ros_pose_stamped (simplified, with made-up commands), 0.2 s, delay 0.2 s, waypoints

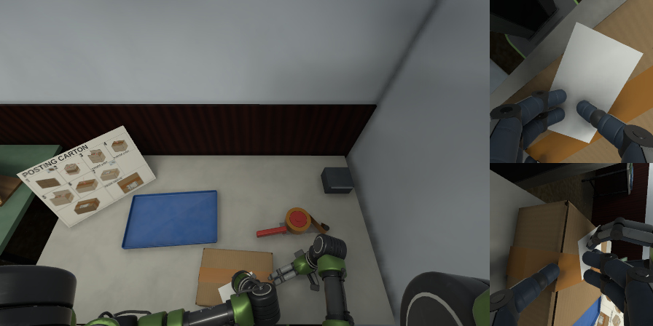R 232 -107 127, -33 80 -50, -19 46 87, 26, tips 0 -22 145, 12 21 147, -12 21 147. L 200 0 120, 0 0 -100, 73 68 0, 11, tips 0 15 144, 12 -14 145, -12 -14 145. Base. Head 0 55. Camera 103 0 1018, 57 0 -82, 0 -100 0
right_pose: {position: {x: 0.2316, y: -0.1072, z: 0.1268}, orientation: {x: 0.167, y: -0.849, z: -0.491, w: 0.099}}
right_gripper: {position: 0.0257}
right_thumb: {thumb_x: 0.0000, thumb_y: -0.0220, thumb_z: 0.1453}
right_index: {index_x: 0.0115, index_y: 0.0208, index_z: 0.1467}
right_middle: {middle_x: -0.0115, middle_y: 0.0207, middle_z: 0.1466}
left_pose: {position: {x: 0.1997, y: -0.0003, z: 0.1204}, orientation: {x: 0.401, y: 0.916, z: -0.001, w: 0.001}}
left_gripper: {position: 0.0114}
left_thumb: {thumb_x: 0.0000, thumb_y: 0.0146, thumb_z: 0.1438}
left_index: {index_x: 0.0115, index_y: -0.0140, index_z: 0.1452}
left_middle: {middle_x: -0.0115, middle_y: -0.0140, middle_z: 0.1453}
base: {forward: 0.0000, left: 0.0000, turn_left: 0.000}
head: {pan: 0.001, tilt: 0.960}

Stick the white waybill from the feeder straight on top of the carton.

right_pose: {position: {x: 0.2316, y: -0.1066, z: 0.1272}, orientation: {x: 0.167, y: -0.849, z: -0.491, w: 0.099}}
right_gripper: {position: 0.0259}
right_thumb: {thumb_x: 0.0000, thumb_y: -0.0220, thumb_z: 0.1452}
right_index: {index_x: 0.0115, index_y: 0.0209, index_z: 0.1466}
right_middle: {middle_x: -0.0115, middle_y: 0.0214, middle_z: 0.1466}
left_pose: {position: {x: 0.1996, y: -0.0002, z: 0.1222}, orientation: {x: 0.404, y: 0.915, z: -0.002, w: -0.001}}
left_gripper: {position: 0.0182}
left_thumb: {thumb_x: 0.0000, thumb_y: 0.0179, thumb_z: 0.1447}
left_index: {index_x: 0.0115, index_y: -0.0163, index_z: 0.1460}
left_middle: {middle_x: -0.0115, middle_y: -0.0157, middle_z: 0.1457}
head: {pan: 0.003, tilt: 0.960}
